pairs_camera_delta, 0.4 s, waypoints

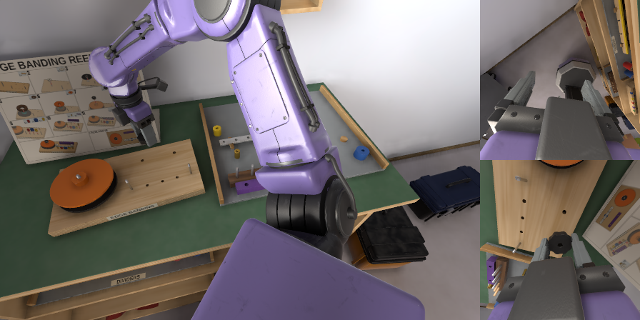R -270 -68 655, 0 63 78, -75 -51 42, 44. L -464 386 245, 0 63 77, 47 -68 56, 94. Base. Head -62 51. Camera 1384, 0 -63 -77

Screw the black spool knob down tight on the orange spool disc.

R: position x=-111 y=+55 z=-74 rotation rx=-0.4 ry=-12.8 rz=-15.3 grip=-10 | L: position x=+0 y=+0 z=+0 | base forward=+0 left=+0 turn_left=+0.0
